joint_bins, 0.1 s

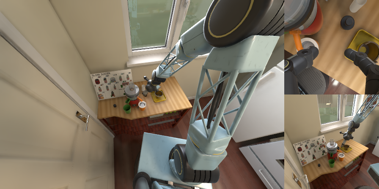R joints -9 23 16 130 11 11 50, 566 254 213, 21 25 -95, 79 -62 1, 54, tips 0 -40 176, 30 125 156, 0 37 178, -30 125 156. Torso joints 537. Camera 13 215 919, 59 10 -80, 17 -99 0

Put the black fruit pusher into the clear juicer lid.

126 137 125 119 127 128 127 90 128 128 128 128 128 128 128 128 128 128 128 128 128
